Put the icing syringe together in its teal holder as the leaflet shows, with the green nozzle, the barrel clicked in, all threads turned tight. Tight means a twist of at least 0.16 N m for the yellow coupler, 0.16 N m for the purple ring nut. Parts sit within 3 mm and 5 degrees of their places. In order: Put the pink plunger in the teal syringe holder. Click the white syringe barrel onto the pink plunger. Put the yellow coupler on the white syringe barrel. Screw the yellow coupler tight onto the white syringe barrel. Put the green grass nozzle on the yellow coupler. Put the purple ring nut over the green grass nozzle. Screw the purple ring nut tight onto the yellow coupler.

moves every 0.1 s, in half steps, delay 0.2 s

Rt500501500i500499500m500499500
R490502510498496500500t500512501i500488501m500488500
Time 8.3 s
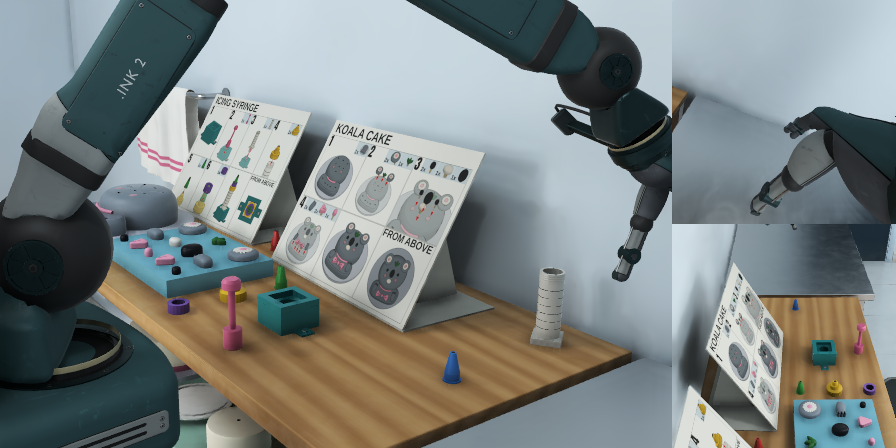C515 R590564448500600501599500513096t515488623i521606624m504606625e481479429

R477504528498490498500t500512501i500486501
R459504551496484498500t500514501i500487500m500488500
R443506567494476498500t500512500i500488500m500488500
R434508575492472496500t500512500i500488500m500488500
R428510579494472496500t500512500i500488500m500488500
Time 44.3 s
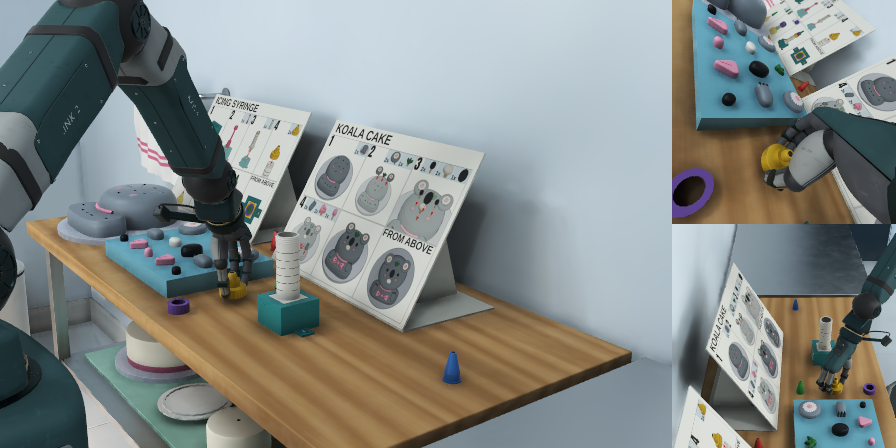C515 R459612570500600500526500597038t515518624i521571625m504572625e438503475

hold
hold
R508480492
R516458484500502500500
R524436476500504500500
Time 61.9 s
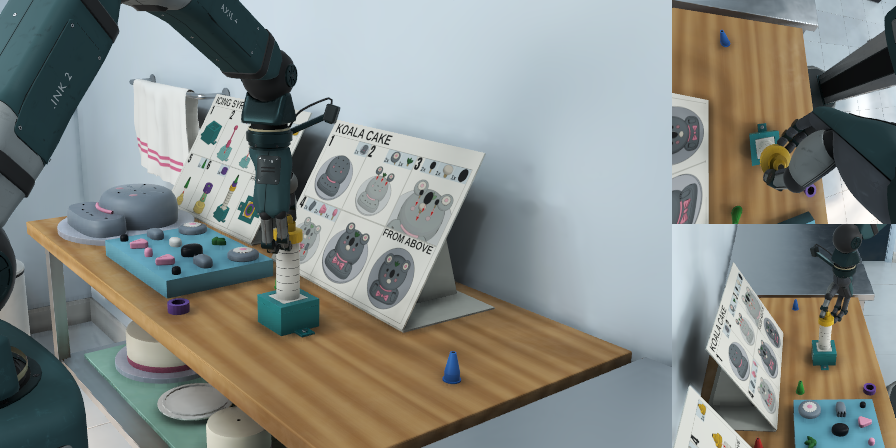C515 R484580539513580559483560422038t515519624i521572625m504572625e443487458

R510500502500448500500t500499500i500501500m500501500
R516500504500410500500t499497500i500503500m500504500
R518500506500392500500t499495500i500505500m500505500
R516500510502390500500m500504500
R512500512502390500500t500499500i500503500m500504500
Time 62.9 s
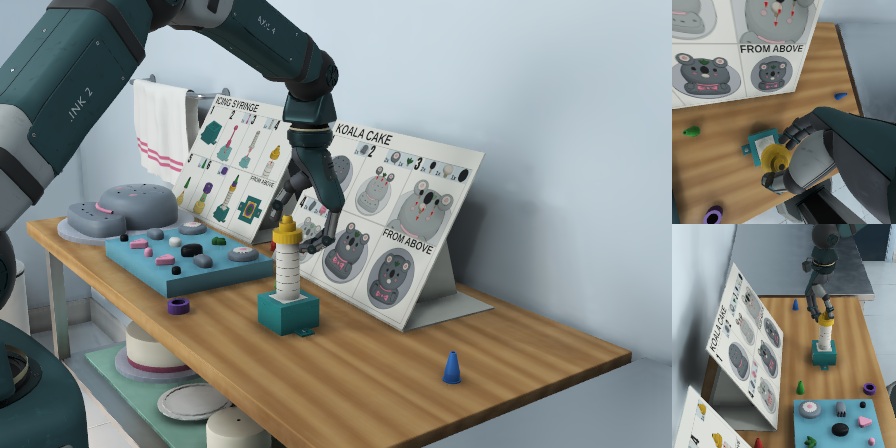C515 R486581541444580521574560471050t516514624i521578625m503579625e451494462

R494500516500390500500
R490498514502390500500
R488498512502388500500
R486500508500388500500
R484502506500390500500
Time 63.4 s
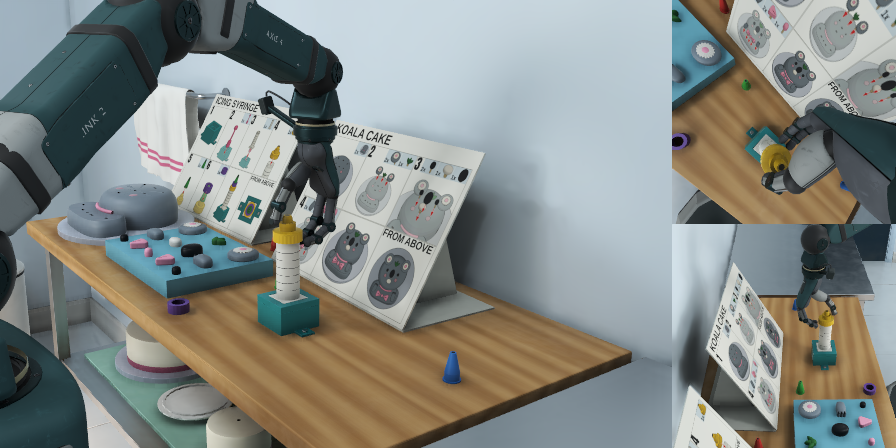C515 R485580544457580458557560556050t516514624i521579625m503579625e453503469

R482500502500390500500
R482498496500390500500
R484498494500390500500
R486500492500390500500
R488500490500388500500
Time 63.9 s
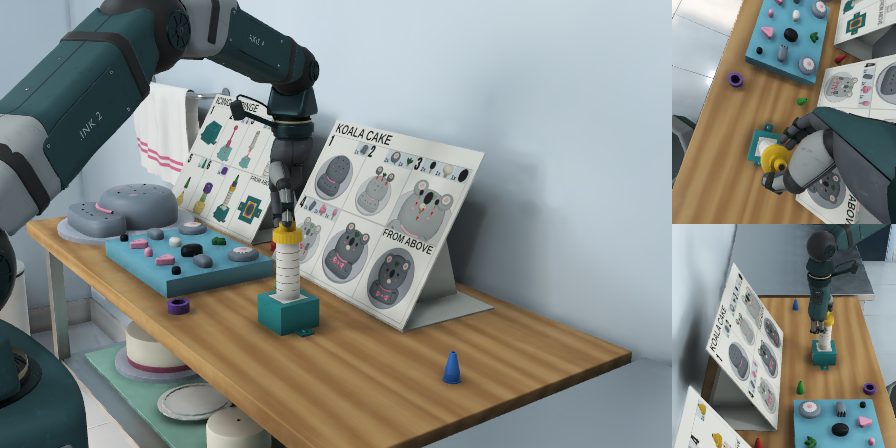C515 R483580544515580442481560578050t516514624i521579625m503579625e449505473

R490500486498390500500
R492498484498390500500
R496498484500390500500
R500500482500390500500
R504500482500390500500
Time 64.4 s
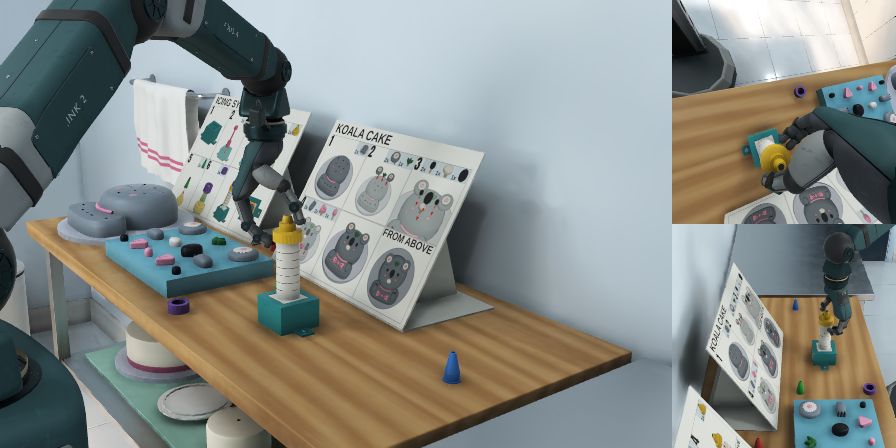C515 R482580542556580477426560530050t516514624i521579625m503579625e444498469

R506498484500388500500
R510498486498390500500
R512500488498398500500t500505500i500495500m501495500
R508500494500436500500
Rt500505500i500495500m500495500
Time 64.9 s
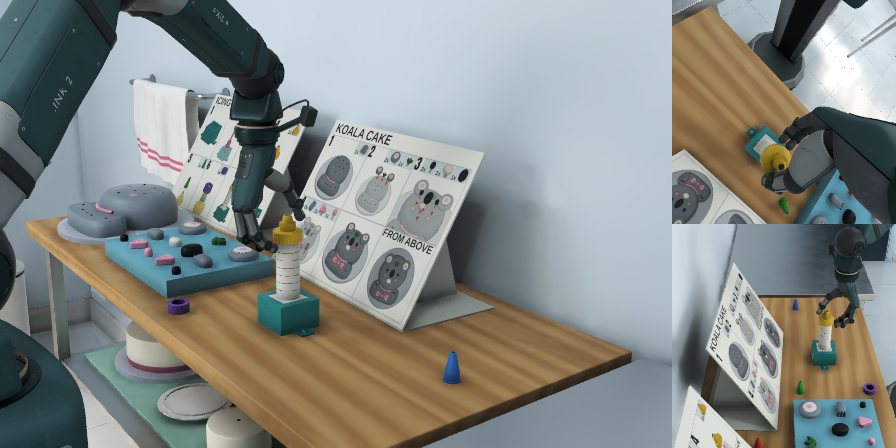C515 R483580540544580541442560446050t516514624i521579625m504579625e442489461

Rt499504500i500496500m500496500
R500500500500500500500t499499500i500496500m500495500
R500500500t500502500i500499500m500499500
Rt500507499i500497499
Rt501512498i500495499m500498499
R498500500500508500500t500510498
R494502504500546500500t500510498i500493499m500495499
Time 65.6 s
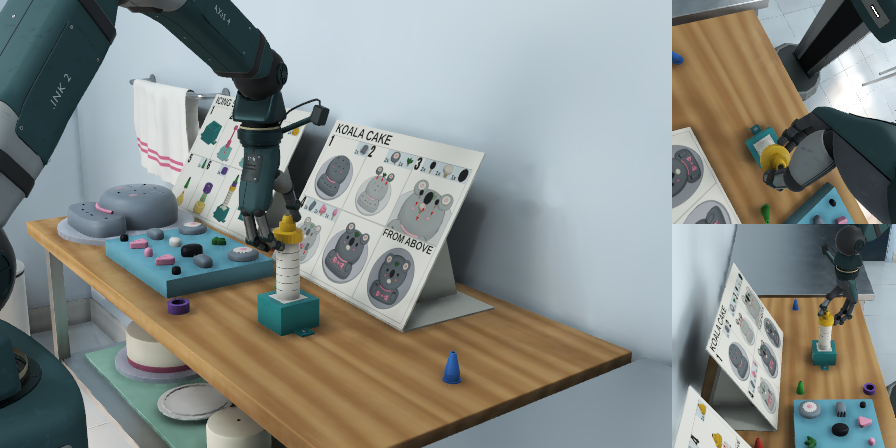C515 R483580540536580549453561436040t516519624i521574625m504574625e442488459

R490504510500588500500
R490504514500608500500
R492502516500612500500t501511498
R496502518500612500500
R500502518500612500500
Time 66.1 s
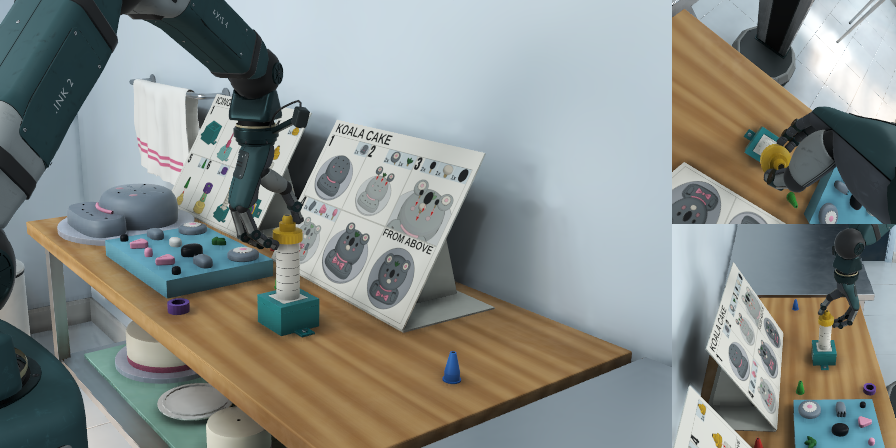C515 R482580540556580523426560469038t515519624i522572625m504573625e442491463

R504502518500612500500
R508502518500612500500
R512502514502612500500
R514502512502612500500
R516502508500612500500t502511498i499495499m500497499
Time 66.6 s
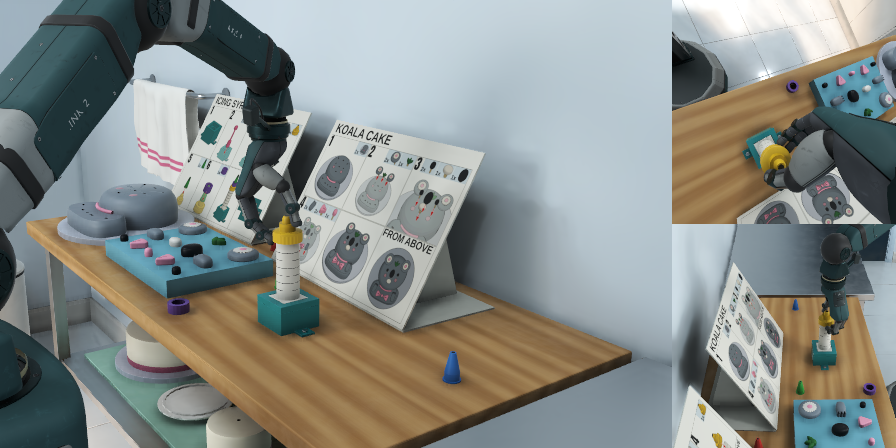C515 R482581543548580463437560548038t515519624i522572625m504573625e445501471

R518502506500610500500
R520502502500610500500
R520502498500612500500
R518502494502612500500
R516502490502612500500
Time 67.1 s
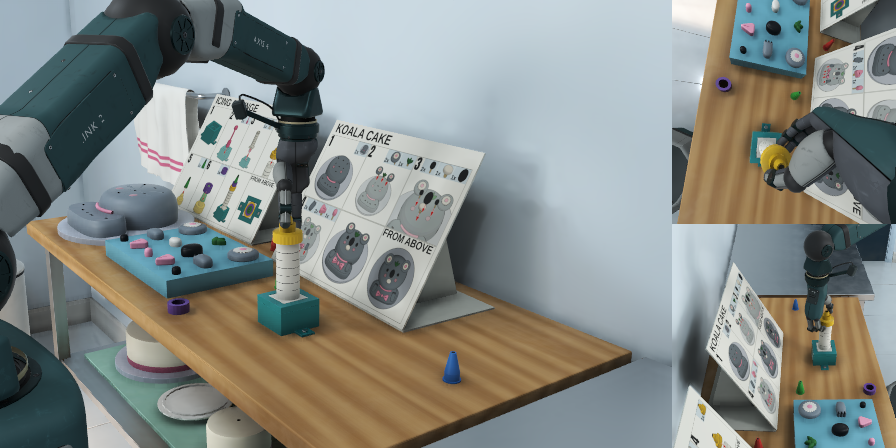C515 R484581544492580440510561579038t515519624i521572625m504573625e451507473

R514502486500612500500
R512502484500610500500
R508502484500610500500
R502502482500612500500
R500502482500612500500
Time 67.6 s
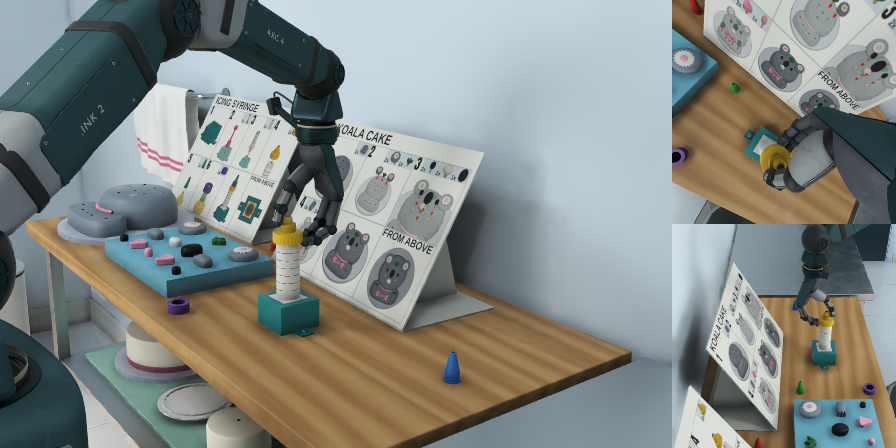C515 R486581543444580477574560531038t516519624i521572625m504573625e453500467

R496502482500610500500
R492502484500612500500
R490502486498612502500
R486502488498612502500
R484502492500610500500
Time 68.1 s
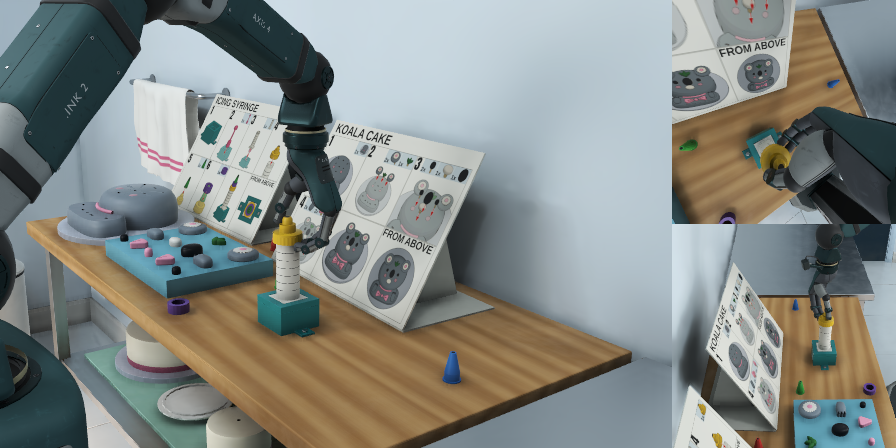C515 R486581541453580537564560452038t516519624i521572625m504573625e449491460

R482502494500610500500
R482502498498604500500
R490502500498564500500
R496502500500524500500
R500502500500504500500
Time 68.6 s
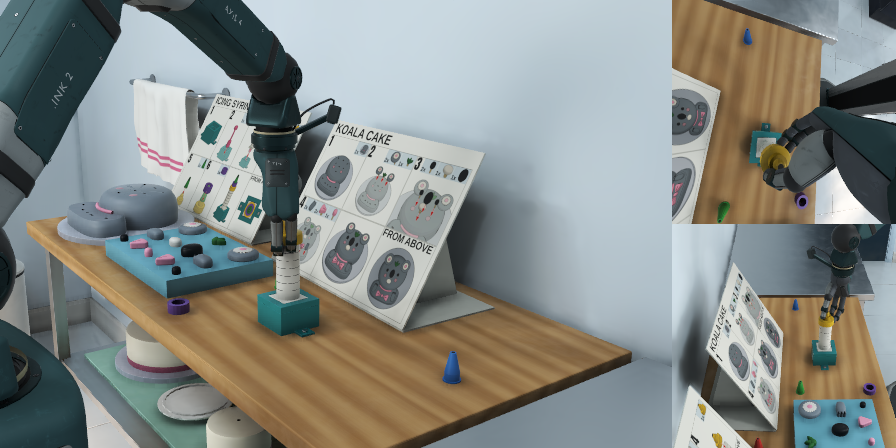C515 R484581539507580560491560421038t516519624i521572625m504572625e444487458

hold
Rt500509499i500496499
R500500502500496500500t500503500i500499500m500499500
R502500502500486500500t500499500i500501500m500501500
R508502502500452500500t500497500i500503500m500504500
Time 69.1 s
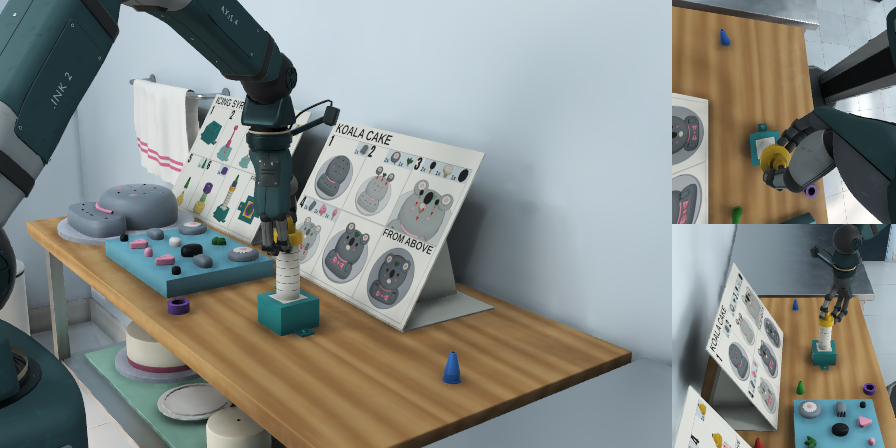C515 R484581539513580559483560422039t516518624i521572625m504572625e443487458

R514502502502420498500t500495500i500505500m500506500
R516500504504406496500t499491500i500510500m500510500
R514498506506404494500t499494500i500508500m500507500
R510500508506402492500t499497500
R510500508506404490500
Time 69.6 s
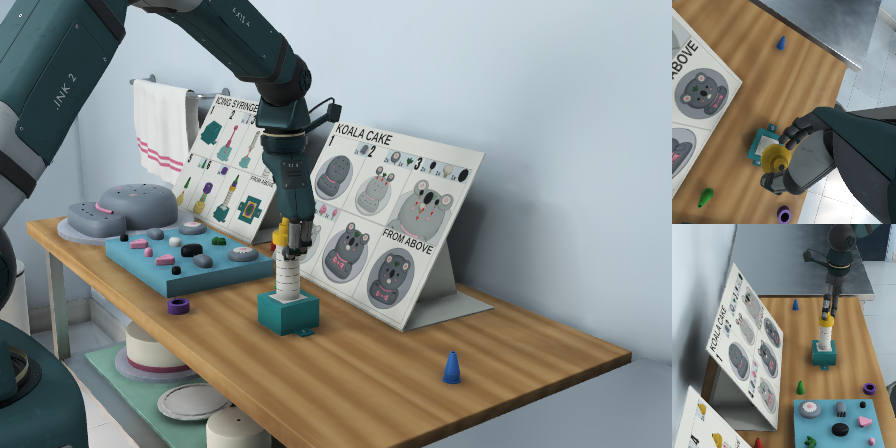C515 R485581540483579559524561425051t516513624i521578625m504579625e446487457

R506500510508406486500
R504500510510404484500
R500498510510404480500
R498498510510406476500
R496496510509408472500
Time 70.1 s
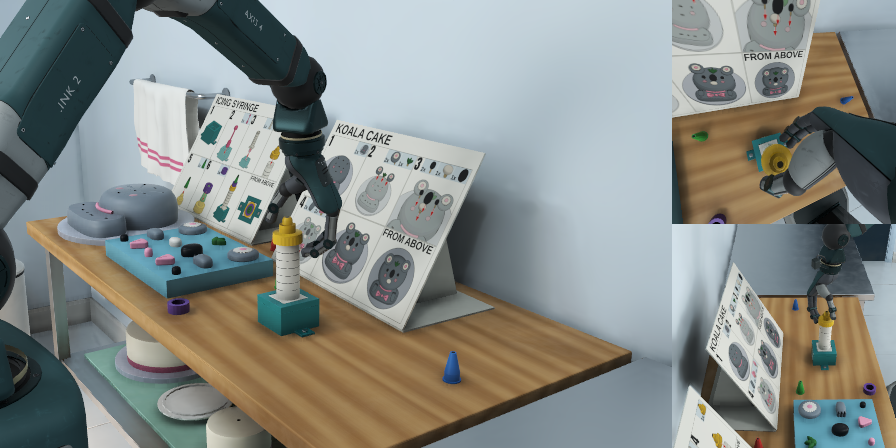C515 R486582541448581526581557486058t515510624i521583625m504583625e448488457

R494496508509410470500
R490498506507412466500
R488498506507412462500
R488498504509412456500
R486500500509416452500t500502500i500499500
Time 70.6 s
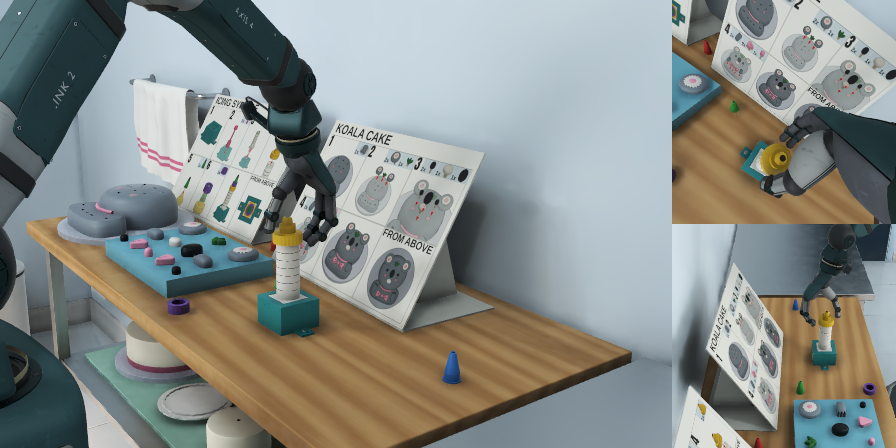C515 R485581542466594493573531561058t515510624i521583625m504583625e446486456

R486500498507420450500t500506500i500496500m500499500
R486502496507422446500t500504500m500497500
R486506494509424440500t500504500m500499500
R486506492509432440500t500501500m500498500
R492502496505458462500t500503500i500498500m500499500
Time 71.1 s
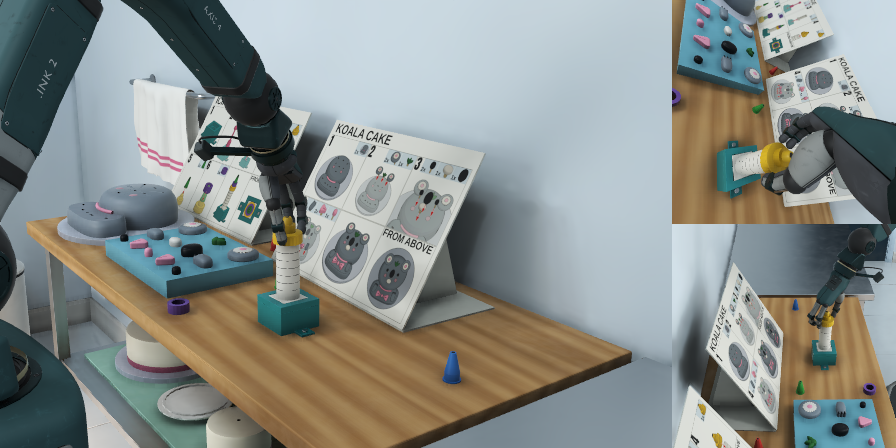C515 R484582542521598493515503599052t515514624i521580625m504581625e441481450

R498500500500486486500t500499500i500500501
Rm500499500
hold
hold
R498502500500506506500
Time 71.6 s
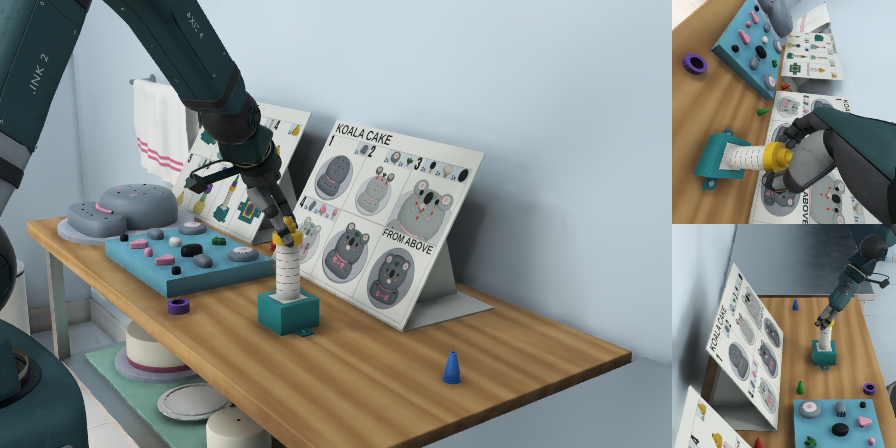C515 R483582542543590504490500600050t515515624i521580626m504580625e438479448

R498502500500510510500t500505500i500494499m500495500
R500500500500508508500
R500500500i500494500m500495500
Rt500499500i500496500m500495500
Ri500501500
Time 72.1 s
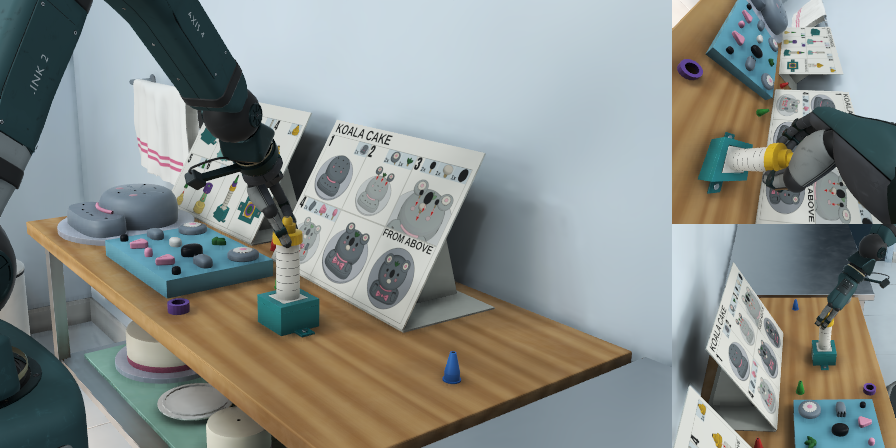C515 R483582542539592502495500600043t515517624i521574625m504575625e438479448

Rm500495500
Rt500504500i500497500m500500499
Rt500508499i500494499m500499499
R502500500500502502500t501512499i500492499m500498499
R504500500500516514500t501510499
R506500502501532528500t501510499i500493499m500496500
R506500502503538532500
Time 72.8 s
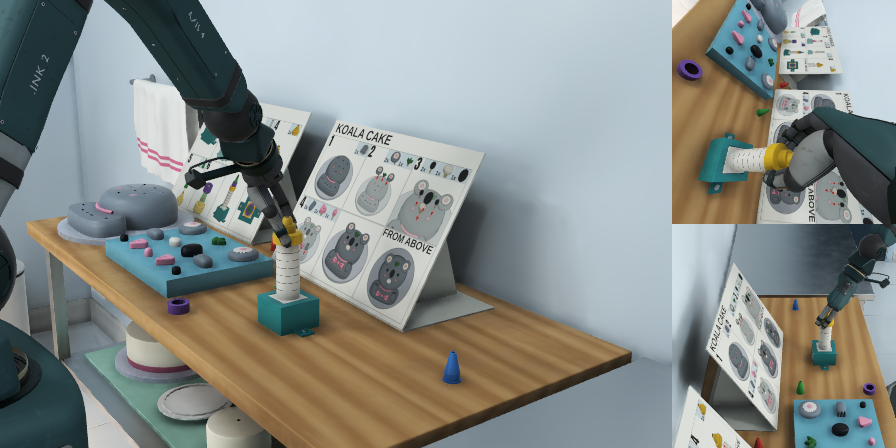C515 R483582542538592502496500600039t515518624i521572625m504573625e438479448

R506500502505540532500m500496499
R508500500507542530500i499493499
R508500498509542530500
R506500498513544528500
R506500498513540526500t502508499i500494499m500498500
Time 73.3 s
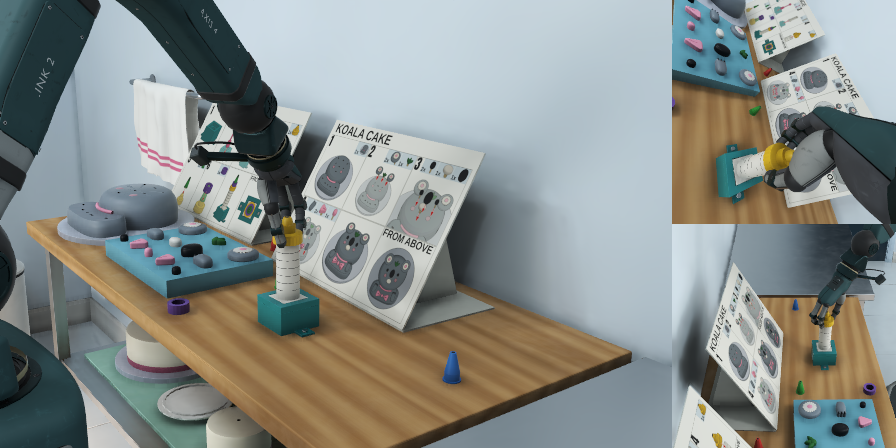C515 R483582542511599497530500595038t514518624i522572625m504571625e440481450

R504500498508522514500t501503500i500498500m500499500
R500502498502504502500t500499500i500501500m500501500
R500500500t500497500i500503500m500503500
R500500500t500495500i500505500m500505500
Rt501495500i500506500m500507500
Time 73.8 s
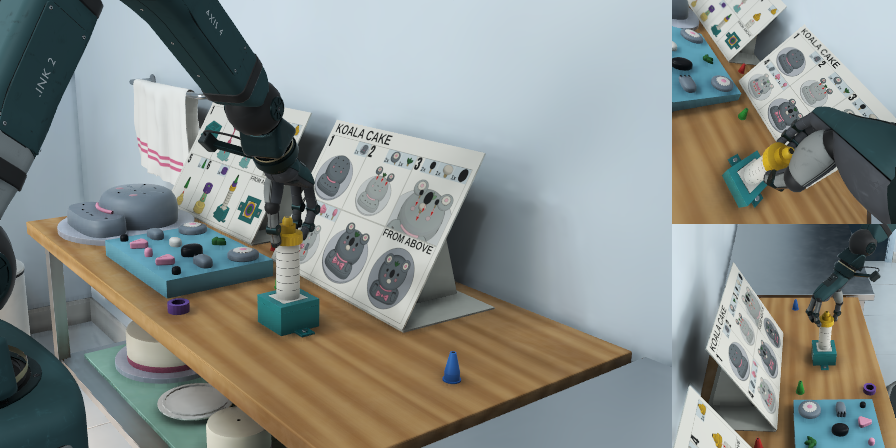C515 R484582542494600504554500584040t514518625i522573626m504572625e441480449

Rt501498500m500505500
R500500500498496498500
R498498502492474484500t500501500
R496498502487452468500
R494498500487442460500
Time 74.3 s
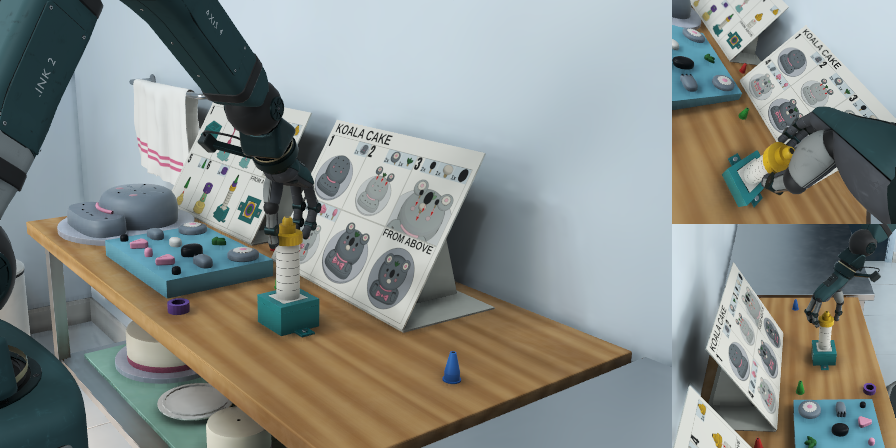C515 R484583542495600503552500585051t515513624i522580626m504579625e441480449

R492498498489446460500t500506500i500495500m501495501
R496498500494466476500t500505500
R498500500498488492500t500505500i500494500m500495500
Rt500499500i500494500m500494500
Rt500499500i500494500m500494500
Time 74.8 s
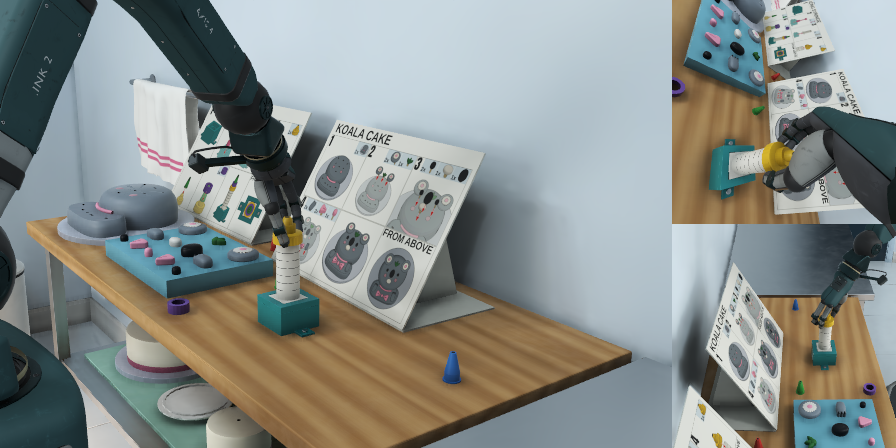C515 R484582542525597497512500599044t515517625i522576626m504576626e439480449

Ri500499500m500494500
Rt500506499i499496499m500499499
Rt501514498i499492498m500498498
Rt501518497i499489497m500496498
Ri500489497
R500500500500502502500t502517496i500488497m500494498
R502502500502516512500i500487497
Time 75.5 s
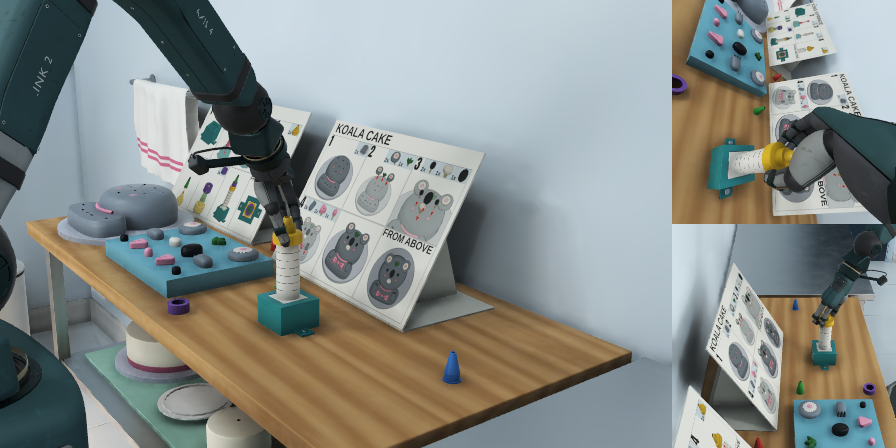C515 R484582542526597497511500599038t515519624i521572625m504571625e439480449

R504502500504530522500t502518496
R506502498507536526500
R506502498509538526500t504519497i499487497m501494499
R506502498509538526500
R506502496511538526500
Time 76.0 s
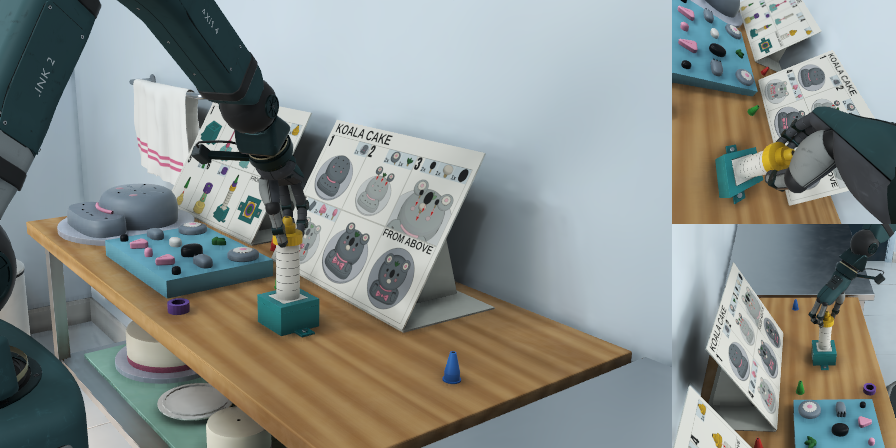C515 R484582542509600497533499594037t513519624i522571625m504571625e440480449

R506504496514540524500
R506504494516540524500
R506504494516538522500t508519496
R504504494516534520500
R504504494512524514500
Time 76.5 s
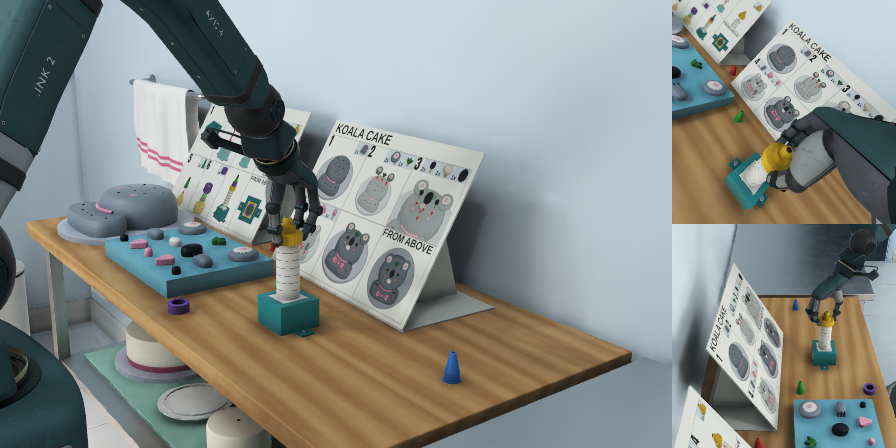C515 R484582542488599510564500577037t510519624i522571625m505571625e441480448

Rt511519496i498486497m499492498
hold
hold
R502502500500498498500t505510499i499493498m500496499
R502502500496494496500t499500500i501500500m501500500
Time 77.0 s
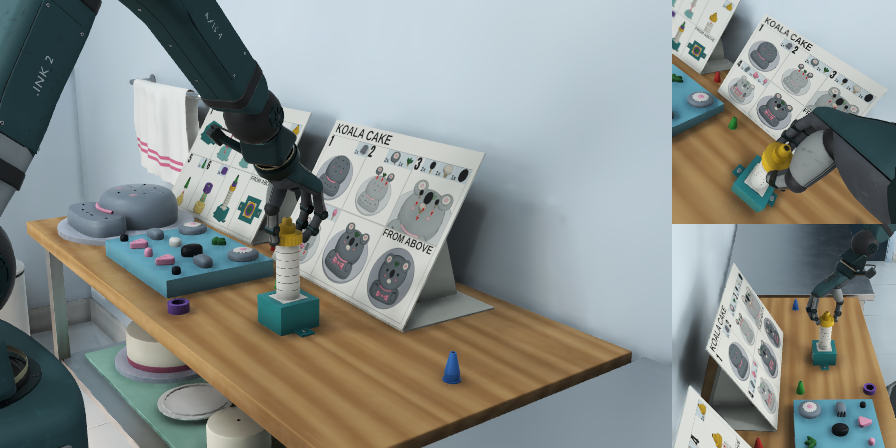C515 R484582542482597519573500568037t512519624i522572626m504571625e441480447

R500502502488476486500t499498500i501502500m501503500
R498500504479458474500t499496500i500504500m501505500
R494498506477446466500t500494500i500508500m500508500
R492496504479442464500t502496500i499506499m500505500
R492498502483442462500t503499500
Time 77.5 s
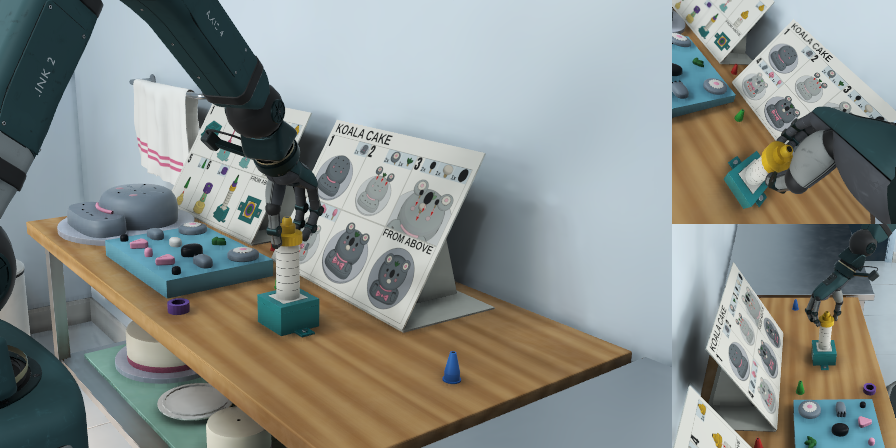C515 R484583542493600505556500583044t511516624i522575626m505575625e441480448

R492498502489446462500t503507500i499495500m500495500
R494498502494466476500i499495500
R498498500498488492500i500495500m500495500
Rt501499500i500495500m500495500
Rm500495500
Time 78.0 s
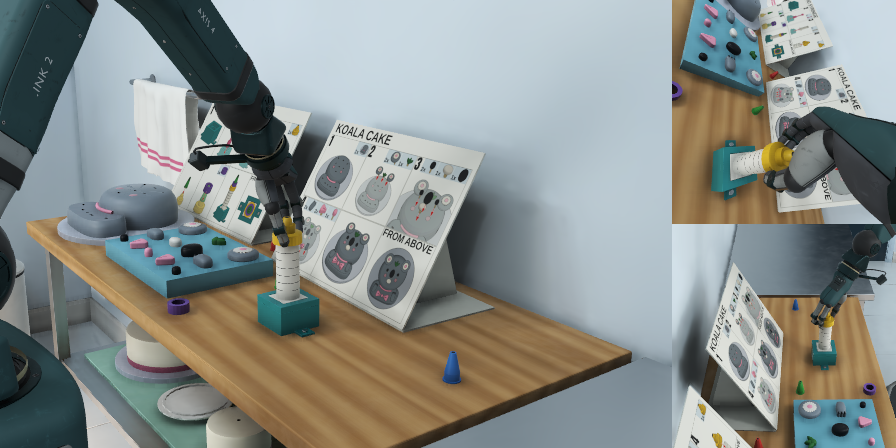C515 R484582542522597496516500599043t514518624i521575625m504575625e440480449

R500500500500500500500i500501500m500498500
Rt501508499i500497499
Rt501515498i500492499m500497499
R500500500500502502500t501519497i499488498m500494498
R502502500502514510500
R504504500504526520500t502519496i499487497m500492498
R506504500506532522500m500493498
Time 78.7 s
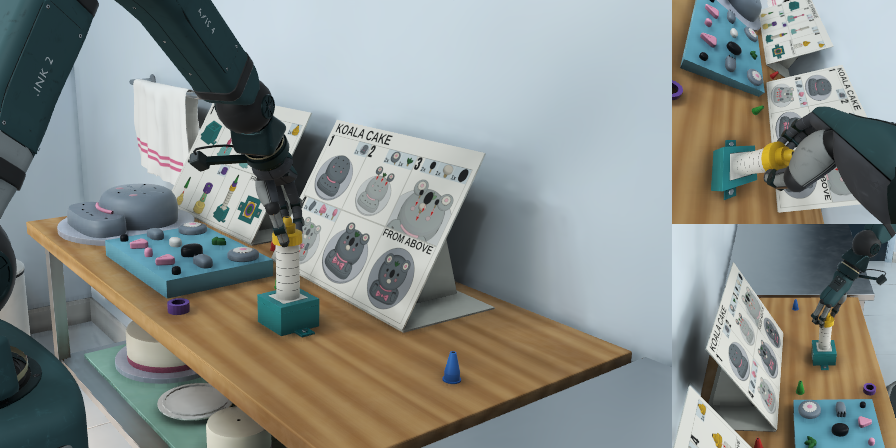C515 R484582542521598496518500598038t514519624i521572625m504571625e440480449

R506504498508534522500t506519496
R506504496508534522500
R508504496508534522500t510519496
R508504496510536522500
R508504494512536522500t512520496i499489497m500492498
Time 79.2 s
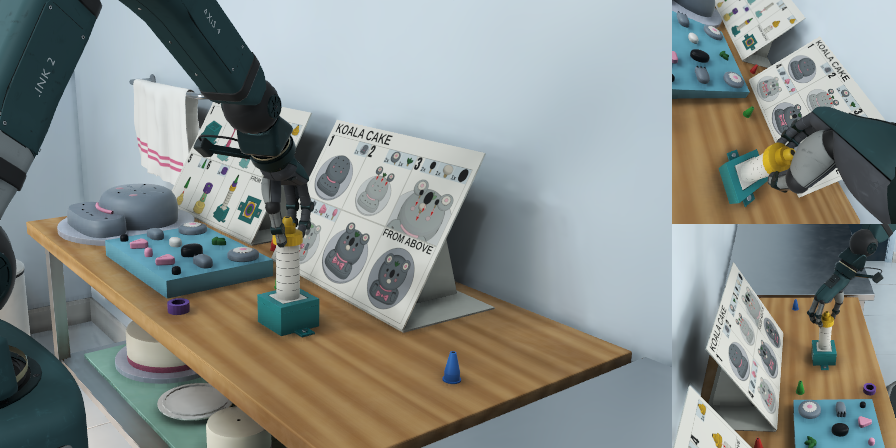C515 R484582542500600500545499589037t508519624i522571625m504572625e441480449

R508504492514536520500
R508504492514532518500
R508502492508522512500t512519497i498490498m500491498
hold
hold
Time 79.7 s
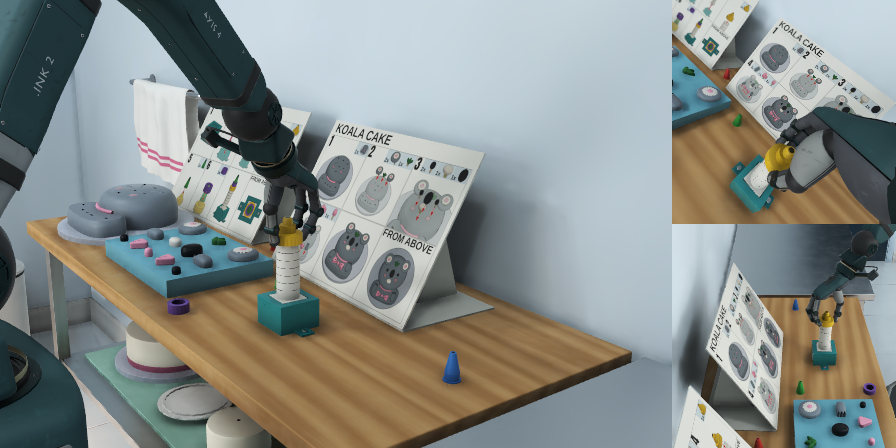C515 R483582542486598513567499574037t510520624i523570625m504573625e441480448

Rt513519496
Rt511514498i498492498m500492498
Rt504505500i499497500m500497500
R508498494t500499500i500501500m500501500
R508480494t500497500i500503500m500503500
R508458494t505504500i498496499m500498499
R504446498t505512499i498490498m500495499
R498454504500498500500t504516498i498489498m500493499
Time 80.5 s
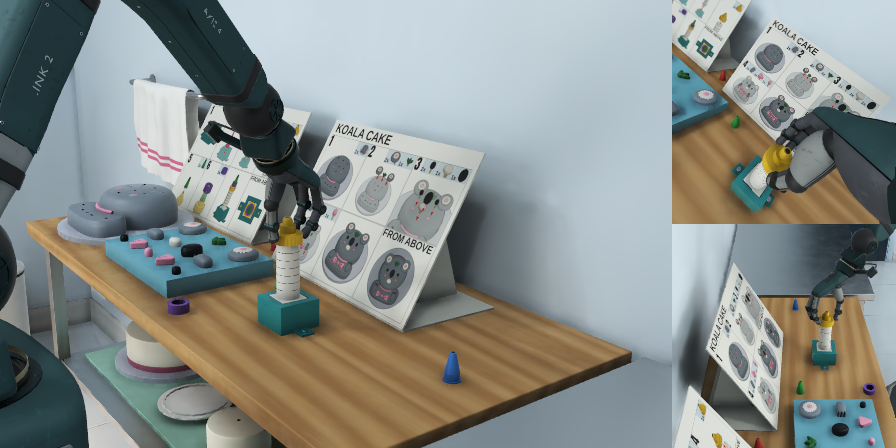C515 R484580542484598515570500571042t510518624i523573626m504575626e441479447

R489472528498492498500t502515497i499492498m500495499
R479494550496484494500t500495501i500506501m500500501
R479522570496478490500
R484544582494474488500
R486556584492472486500
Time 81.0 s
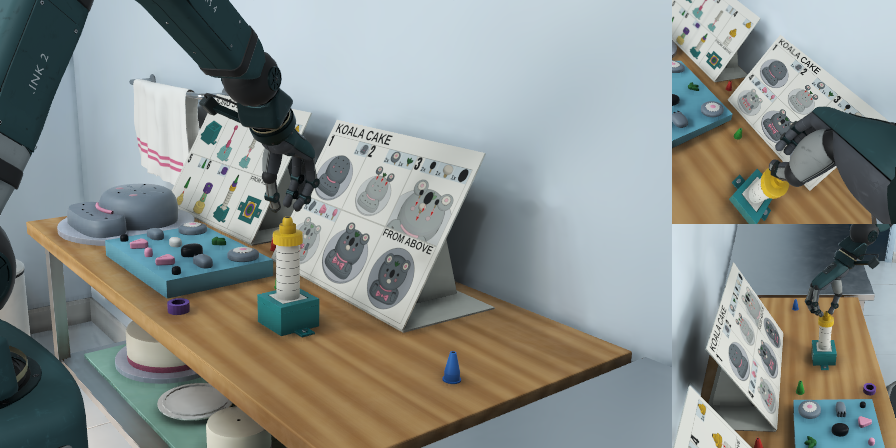C515 R481572549486598512564500577023t515530623i521566624m504569625e439479447

R490562582494472486500
R490566578496472486500
R492568576494474486500
R493568572494474486500
R495562566496478486500
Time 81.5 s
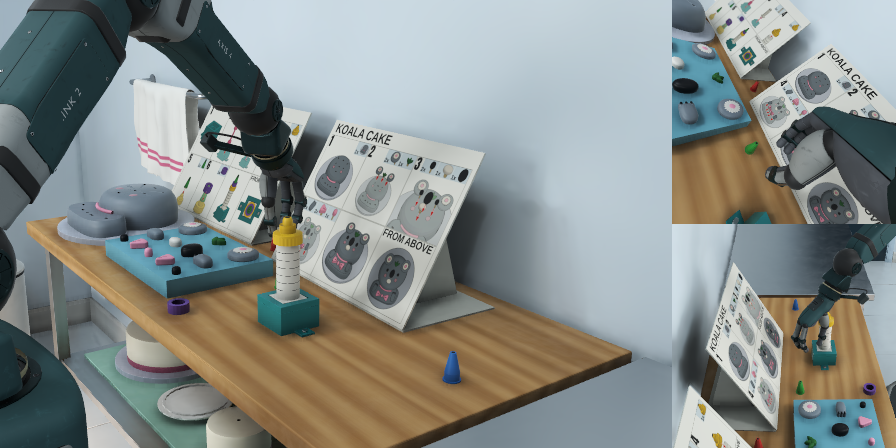C515 R479588571496600502542500591032t515523624i521570625m504570626e443494466

R495548550498484490500
R495530534500490494500
R496514518502494496500
hold
hold
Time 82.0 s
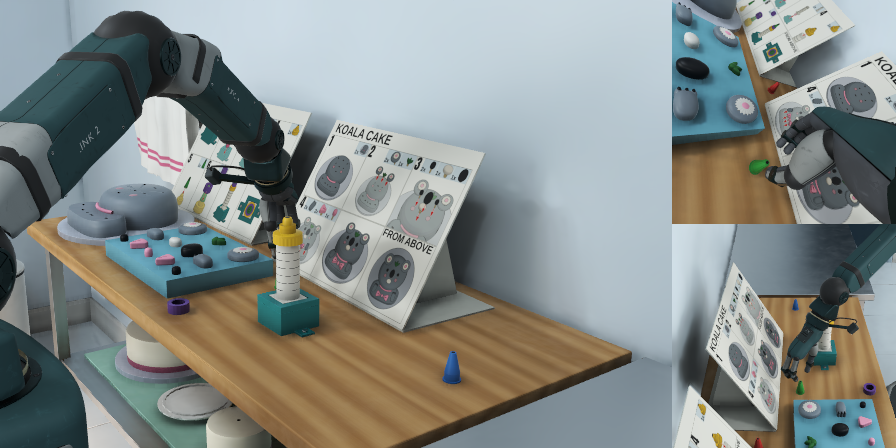C515 R478601584505600498527501596032t515523624i521570625m504570626e445513479

hold
R500516498498496498500
R500532496498492494500
R500546496
R500550498500496498500
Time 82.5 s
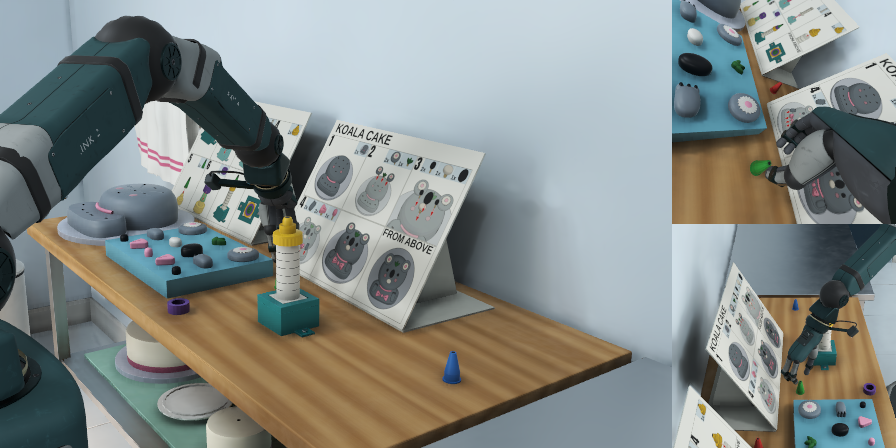C515 R478604584506600498524500597032t515523624i521570625m504570626e445514480

R500546498
R500532500
R498516498
hold
hold
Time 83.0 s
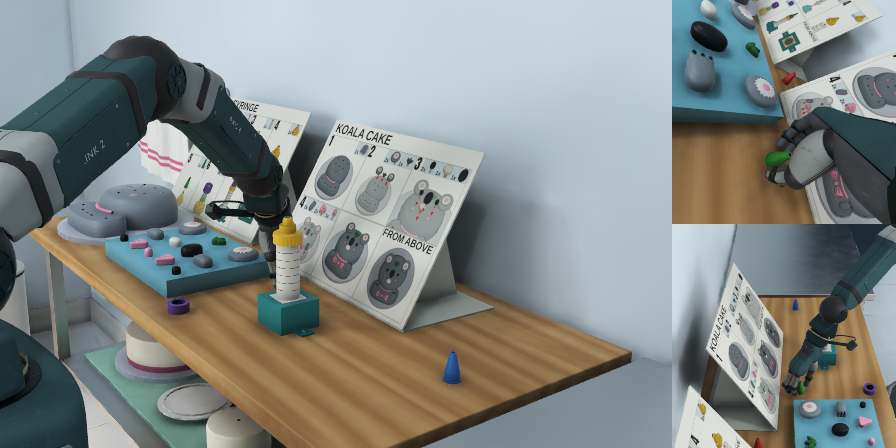C515 R478614584508600498522500598032t515523624i521570625m504570626e446520482

Rt500506500i500496500m500494499
R502500500
Ri500496500m500494500
Rt500504500i500496500m500495500
Rt500504500i500496500m500495500
Rt500504500i500496500m500495500
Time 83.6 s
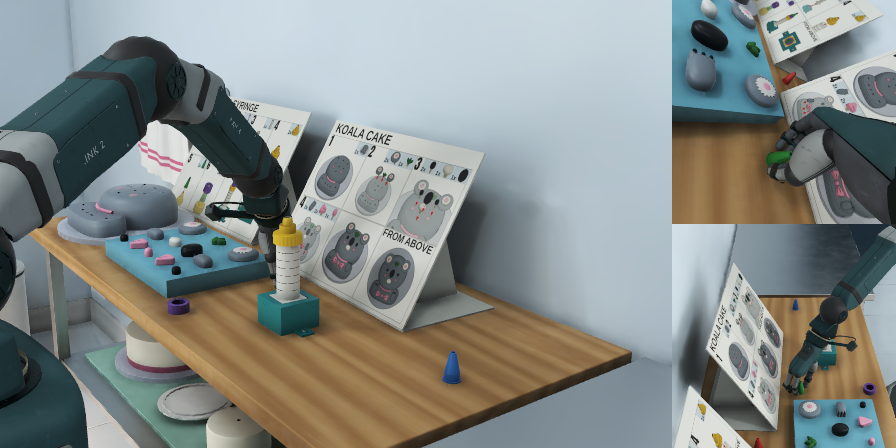C515 R478614584508600498522500598022t515529624i521566625m504565625e446520482

Rt500504500i500496500m500495500
Rt500499500i500498500m501500500
Rt500504498m501499499
Rt501509497i500497498m500498498
R500498500t501512497i500495498m500496498
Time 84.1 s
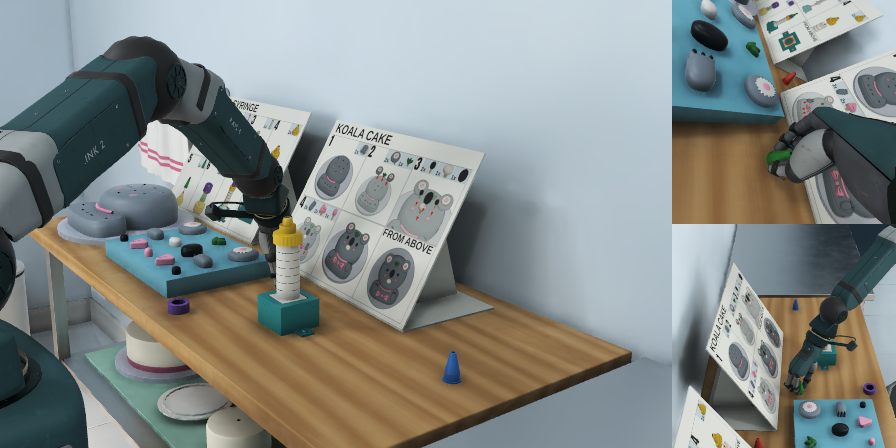C515 R478614584508600498522500598015t515531625i521562626m504560626e446520482

R500492500
R500486500t501508498m500497499
R500476500t500506498i499496499
R500470500
R500480500
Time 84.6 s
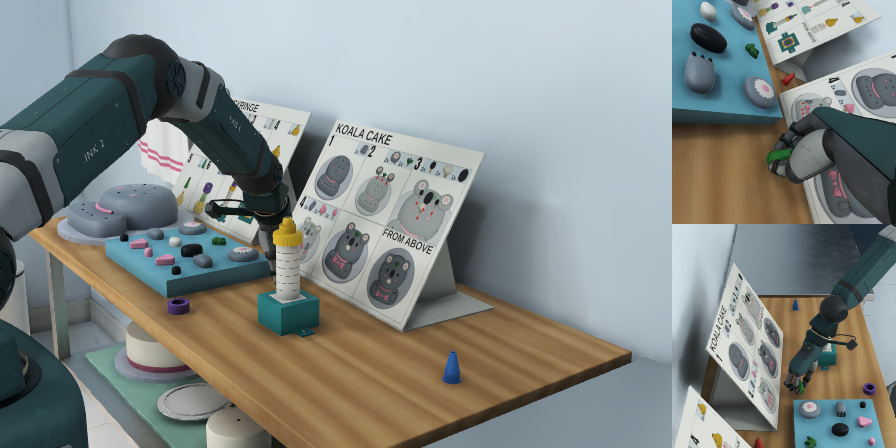C515 R478613584508600498522500598013t515533624i522562625m504560625e446519482

R500494500500500500500
hold
hold
R502478492
R502456484
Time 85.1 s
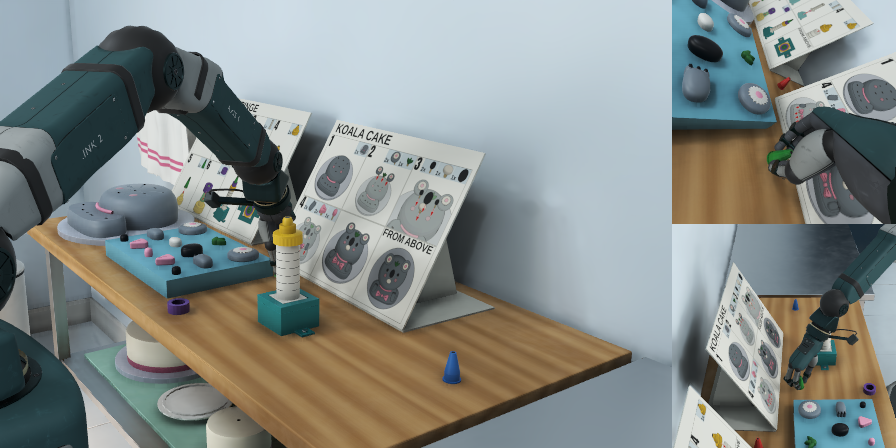C515 R478609584508600498522500598013t515533624i521562625m504560625e445517481

R503434472500502500500
R505424464
R505420456500504500500
R507420448500504502500t500508498i500495499
R507422442500506502500t500509498
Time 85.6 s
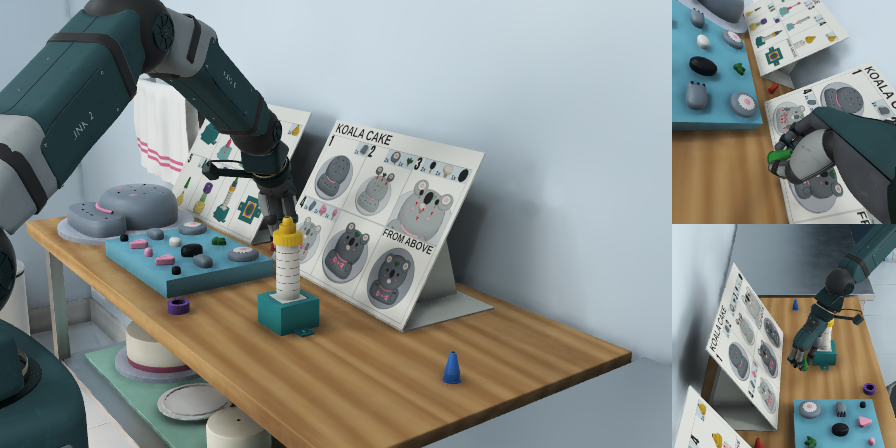C515 R479594577509600498523500597013t515533624i521562625m504560625e444506475

R509426438498506502500i500494498
R509432434498506500500m500496499
R509436430498506500500t501509497
R510444424500508502500t501510497m501495498
R512456422500508502500
